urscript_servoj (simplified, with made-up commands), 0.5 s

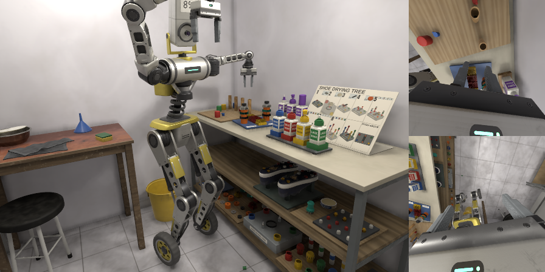R joints 158 29 -135 75 -37 105 -150, 406 -225 1291, 0 0 -100, 0 -100 0, 110. L joints 87 138 -79 95 -86 98 87, 39 642 1014, 1 0 -100, 78 63 0, 36. Torso joints 412. Base. Camera 1061 -988 1231, -64 71 -30, 75 66 -4
right: servoj([2.7590, 0.4992, -2.3486, 1.3147, -0.6409, 1.8320, -2.6166])
right: rq_move(0)
left: servoj([1.5134, 2.4121, -1.3867, 1.6609, -1.5073, 1.7115, 1.5126])
left: rq_move(171)
set_torso([0.412])
set_base([0.000, 0.000, 0.0000])

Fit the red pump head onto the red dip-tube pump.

right: servoj([2.7589, 0.4950, -2.3472, 1.3044, -0.6395, 1.8389, -2.6196])
left: servoj([1.5190, 2.4059, -1.4415, 1.3154, -1.5577, 1.6761, 1.5528])
set_torso([0.410])
set_base([0.000, 0.000, 0.0001])
